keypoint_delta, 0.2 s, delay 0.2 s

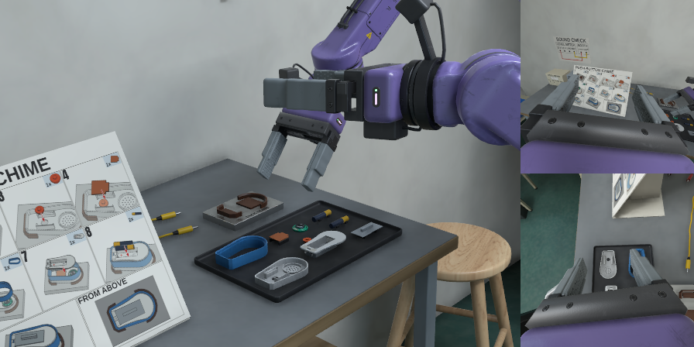R 21 518 1271, -44 72 -53, -79 -3 61, 76. L 32 259 875, -85 8 52, 53 17 83, 94. Base. Camera 684, -2 37 93, 100 4 0

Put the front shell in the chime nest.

R490572466505526529523532550 L500500500500500500499500500 B500500500
